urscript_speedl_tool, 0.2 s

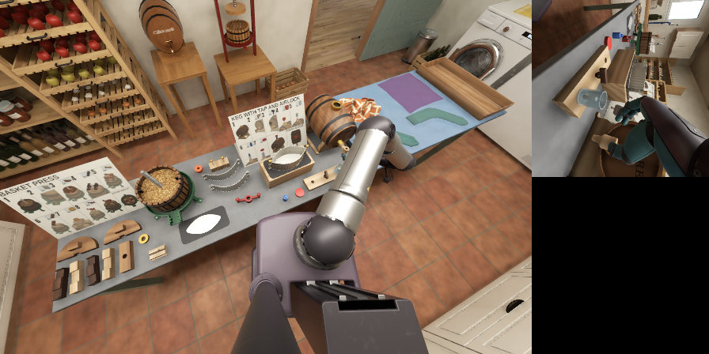R 438 784 517, -22 61 76, -97 -4 -24, 40, tips 15 19 124, 24 73 125, 6 74 125, -10 42 60, -22 40 55. Base. Camera 911, 0 89 45, 100 0 0

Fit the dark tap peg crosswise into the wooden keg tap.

speedl(in_tool([0.108, 0.183, -0.095, 0.05, 0.45, 0.34]), a=5)
rq_move(150)
set_thumb([0.000, 0.000, 0.000])
set_index([0.000, 0.000, 0.000])
set_middle([0.000, 0.000, 0.000])
set_ring([0.000, -0.009, 0.024])
set_little([0.001, 0.000, 0.007])
set_base([0.000, 0.000, 0.00])
